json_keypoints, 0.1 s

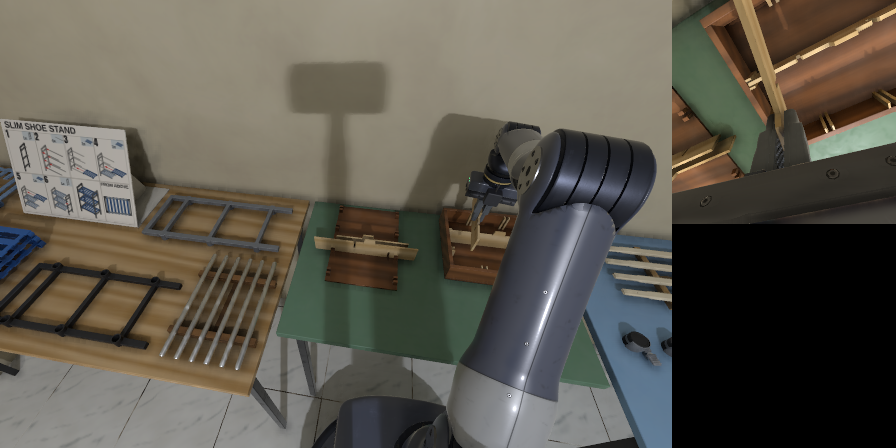R 610 -122 158, 0 1 -100, -17 -98 -1, 5. Base. Camera 20 165 718, 67 10 -74, 15 -99 0
{"arm": {"points": [610.1, -122.5, 277.6, 612.1, -109.6, 157.7, 607.8, -133.7, 157.5]}, "base": [0.0, 0.0, 0.000]}

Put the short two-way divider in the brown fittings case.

{"arm": {"points": [608.3, -150.2, 257.8, 608.8, -140.2, 137.8, 607.7, -160.6, 137.8]}, "base": [0.1, 0.0, 0.001]}
